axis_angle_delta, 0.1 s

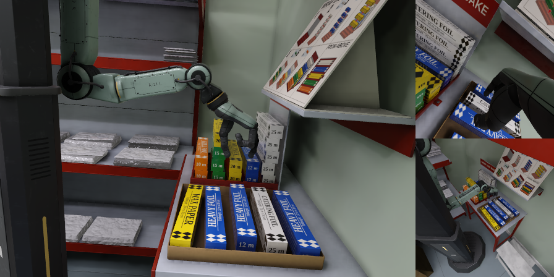R 364 -349 953, 6 -3 -100, 61 -79 6, 33, tips 20 20 148, 20 92 150, 8 52 90, -13 48 79. Base. Camera -382 -790 1210, 77 59 -25, 62 -78 7

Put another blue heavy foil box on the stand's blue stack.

position: -3.1 -3.4 -4.3; rotation: 0.33 0.94 0.00 1.9; gripper: 3.3; thumb: 0.0 0.0 0.0; index: 0.0 0.0 0.0; middle: 0.0 0.0 0.0; ring: 0.0 0.0 0.0
base: 0.0 0.0 0.0
